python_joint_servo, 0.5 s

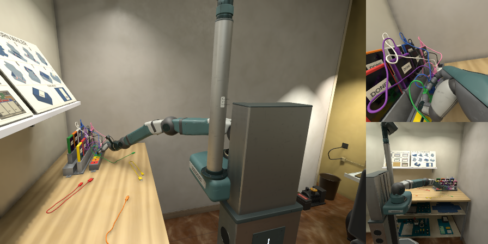R joints -46 86 34 -7 68, 641 662 57, 4 85 -52, 100 -3 3, 4, tips 18 33 107, 18 60 107, 6 45 63. Torso joints 650. Base. Camera -573 438 501, 94 -27 -20, -28 -96 3
arm.servo_j([-0.809, 1.510, 0.594, -0.126, 1.193])
arm.gripper.move(0.004)
arm.move_thumb(0.018, 0.033, 0.107)
arm.move_index(0.018, 0.060, 0.107)
arm.move_middle(0.006, 0.045, 0.063)
torso.move(0.650)
base.move(0.000, 0.000, 0.000)

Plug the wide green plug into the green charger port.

arm.servo_j([-0.810, 1.532, 0.576, -0.128, 1.193])
arm.gripper.move(0.000)
arm.move_thumb(0.020, 0.051, 0.097)
arm.move_index(0.022, 0.044, 0.097)
